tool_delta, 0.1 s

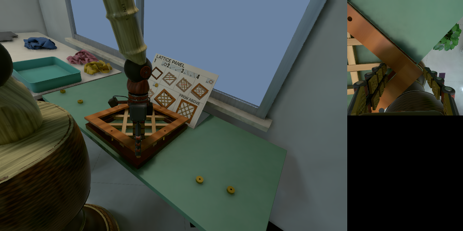R -76 467 466, 2 99 -11, 14 -11 -98, 78. Base. Camera 567, 7 57 82, 99 -12 0

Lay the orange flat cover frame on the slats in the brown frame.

R499499505503500500489 B500500500
